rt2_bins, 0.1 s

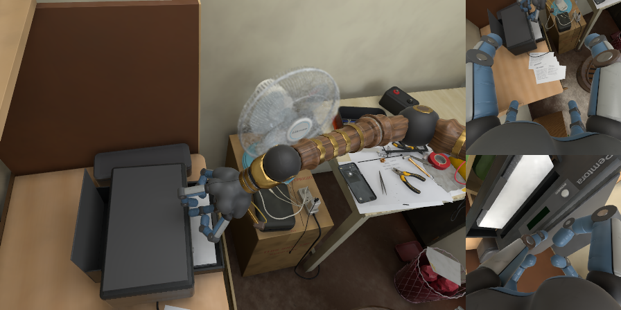R 871 77 922, 53 45 -72, 54 47 70, 15, tips 0 0 178, 34 0 132, 0 35 132, -34 0 132. L 506 457 1237, 40 -53 -75, -46 -82 34, 195, tips 0 110 179, 110 0 179, 0 -110 179, -110 0 179. Camera 656 357 1663, 25 -54 -80, -84 -53 9

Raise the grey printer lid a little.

0 132 131 126 130 128 128 236 128 128 128 128 128 128 128 128 128 128 128 128 128 128 128 128 128 128 0 128 128 128 128 128 128 128 128 128 128 128 128
